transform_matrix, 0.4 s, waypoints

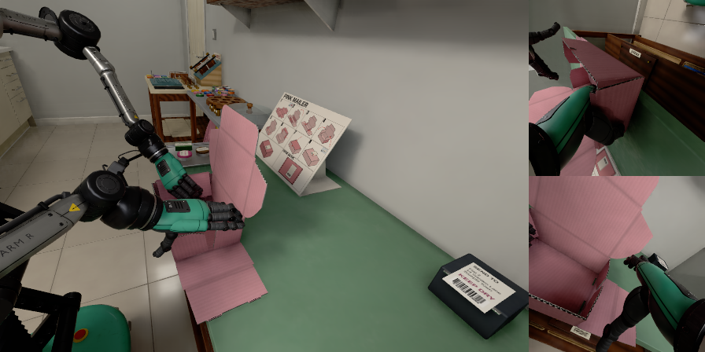R 456 -160 85, 25 8 -96, 97 2 26, 96, tips 15 -36 106, 21 130 107, 4 131 108, -12 131 104, -31 125 83. L 490 110 27, 70 13 -70, 8 96 26, 34, tips 12 -28 122, 21 -75 125, 2 -79 125, -13 -73 121, -27 -77 109. Base. Camera 375 -544 457, 43 76 -49, 89 -44 9
right matrix: -0.041 0.966 0.254 0.456 0.996 0.021 0.084 -0.160 0.076 0.256 -0.964 0.085; gripper: 0.096; thumb: 0.015 -0.036 0.106; index: 0.021 0.130 0.107; middle: 0.004 0.131 0.108; ring: -0.012 0.131 0.104; little: -0.031 0.125 0.083
left matrix: -0.710 0.082 0.699 0.490 0.238 0.963 0.129 0.110 -0.663 0.258 -0.703 0.027; gripper: 0.034; thumb: 0.012 -0.028 0.122; index: 0.021 -0.075 0.125; middle: 0.002 -0.079 0.125; ring: -0.013 -0.073 0.121; little: -0.027 -0.077 0.109
base: 0.000 0.000 0.000

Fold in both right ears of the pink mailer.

right matrix: -0.006 0.989 0.146 0.453 1.000 0.006 -0.002 -0.115 -0.003 0.146 -0.989 0.079; little: -0.030 0.125 0.083
left matrix: -0.712 0.072 0.698 0.491 0.240 0.960 0.145 0.111 -0.660 0.270 -0.701 0.022; gripper: 0.019; thumb: 0.015 -0.048 0.116; index: 0.021 -0.064 0.124; middle: 0.003 -0.069 0.123; ring: -0.013 -0.074 0.122
